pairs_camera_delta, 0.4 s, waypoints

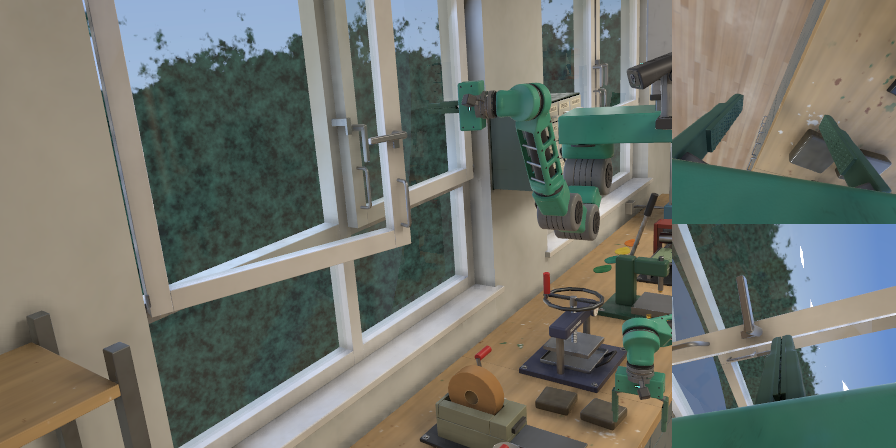R 219 -280 1542, -89 -2 45, -11 -96 -26, 0. L 794 515 1660, 11 96 26, -83 -5 55, 104. Base. Camera 1106, -11 -96 -26

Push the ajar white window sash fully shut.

R: position x=-31 y=+0 z=+16 rotation rx=+0.0 ry=+0.5 rz=+0.1 grip=+1 | L: position x=+0 y=+0 z=+0 | base forward=+0 left=+0 turn_left=+0.0
